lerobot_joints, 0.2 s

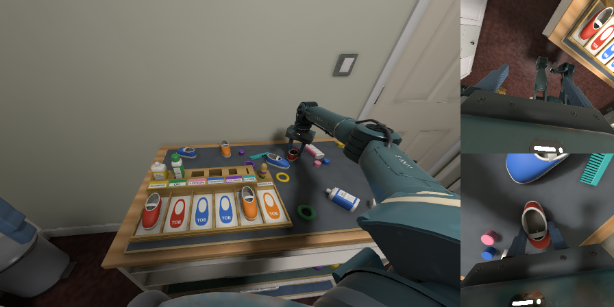R joints 81 54 -82 36 -93 86 -132, 525 -577 38, 0 1 -100, 91 41 0, 42. L joints 119 62 -89 124 117 -104 66, 329 237 252, 0 0 -100, 0 -100 0, 110. Torso joints 332. Base. Camera 109 -37 466, 73 -35 -59, -43 -90 0
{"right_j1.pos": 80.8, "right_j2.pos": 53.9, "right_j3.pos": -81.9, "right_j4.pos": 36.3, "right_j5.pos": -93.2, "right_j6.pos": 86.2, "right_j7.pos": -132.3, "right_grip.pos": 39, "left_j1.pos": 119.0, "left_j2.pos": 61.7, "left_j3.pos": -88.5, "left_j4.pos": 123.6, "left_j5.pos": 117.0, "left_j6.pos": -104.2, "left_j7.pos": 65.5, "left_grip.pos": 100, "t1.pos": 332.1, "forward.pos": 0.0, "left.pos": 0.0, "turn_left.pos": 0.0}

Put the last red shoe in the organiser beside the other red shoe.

{"right_j1.pos": 80.8, "right_j2.pos": 53.9, "right_j3.pos": -81.9, "right_j4.pos": 36.3, "right_j5.pos": -93.2, "right_j6.pos": 86.2, "right_j7.pos": -132.6, "right_grip.pos": 33, "left_j1.pos": 119.0, "left_j2.pos": 61.7, "left_j3.pos": -88.5, "left_j4.pos": 123.6, "left_j5.pos": 117.0, "left_j6.pos": -104.2, "left_j7.pos": 65.5, "left_grip.pos": 100, "t1.pos": 332.2, "forward.pos": -0.1, "left.pos": 0.0, "turn_left.pos": 0.0}
